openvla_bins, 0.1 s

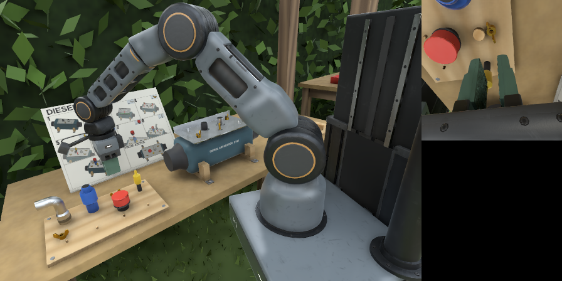R -295 82 699, 9 91 40, -58 -27 77, 17. Base. Camera 429, -8 -91 -40

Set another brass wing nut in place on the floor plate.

128 133 129 127 121 125 46 128 128 128
